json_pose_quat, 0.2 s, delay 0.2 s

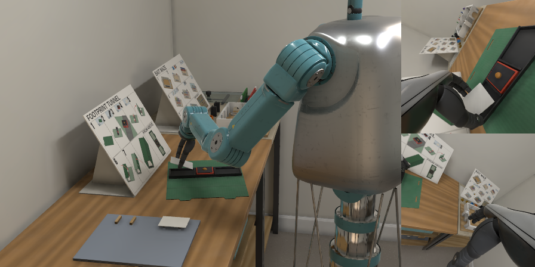R 441 -316 252, 0 0 -100, 100 0 0, 96, tips 15 -12 123, 21 106 124, 4 106 125. L 594 128 58, 26 23 -94, -71 71 -2, 55, tips 15 -9 125, 21 -79 126, 4 -80 125. Base. Camera -674 1331 733, 66 -68 -32, -72 -69 -3
{"right": {"position": [0.441, -0.316, 0.252], "rotation": [0.001, 0.707, 0.707, -0.001], "gripper": 0.096, "thumb": [0.015, -0.012, 0.123], "index": [0.021, 0.106, 0.124], "middle": [0.004, 0.106, 0.125]}, "left": {"position": [0.594, 0.128, 0.058], "rotation": [0.166, -0.377, 0.909, 0.060], "gripper": 0.055, "thumb": [0.015, -0.009, 0.125], "index": [0.021, -0.079, 0.126], "middle": [0.004, -0.080, 0.125]}, "base": [0.000, 0.000, 0.000]}

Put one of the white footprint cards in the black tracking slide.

{"right": {"rotation": [0.000, 0.707, 0.707, 0.000]}, "left": {"position": [0.597, 0.119, 0.051], "rotation": [0.170, -0.381, 0.907, 0.059], "gripper": 0.041, "thumb": [0.015, -0.012, 0.125], "index": [0.021, -0.077, 0.126], "middle": [0.004, -0.079, 0.125]}}
